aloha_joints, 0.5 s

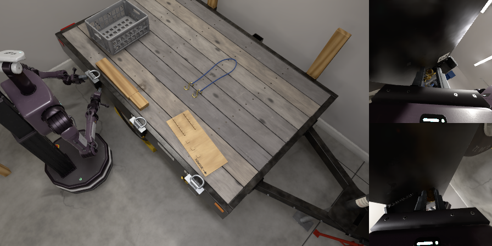R joints 3 16 -57 95 6 -12 120, 438 144 637, 64 70 -30, -41 -1 -91, 18. L joints 6 42 -29 45 -40 93 66, 439 326 634, 57 -71 41, -57 1 82, 29. Torso joints 552. Base. Camera 83 -1110 2246, 35 33 -88, 73 -68 4
[0.113, 0.726, -0.514, 0.779, -0.692, 1.619, 1.158, 0.26, 0.055, 0.285, -0.998, 1.661, 0.113, -0.210, 2.094, 0.17, 0.552, 0.000, 0.000, 0.000]

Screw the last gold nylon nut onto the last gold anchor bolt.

[-0.220, 0.569, 0.064, 1.102, -0.880, 1.133, 1.289, 0.26, 0.058, 0.283, -1.059, 1.581, 0.233, -0.004, 1.971, 0.00, 0.553, 0.000, 0.000, -0.001]
